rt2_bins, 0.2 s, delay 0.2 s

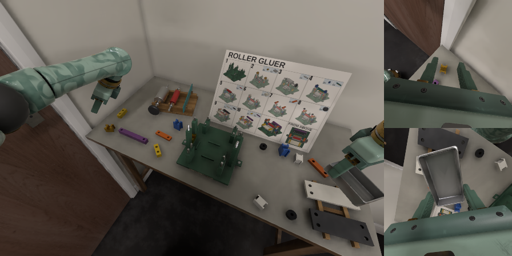R 357 -399 155, 0 1 -100, -23 97 1, 63. L 626 353 144, -4 62 -79, 100 7 1, 43. Base. Head 0 49. Camera 167 0 536, 66 0 -75, 0 -100 0

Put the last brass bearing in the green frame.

0 133 148 126 129 128 155 132 128 128 128 128 128 128 155 128 128 128 128 128
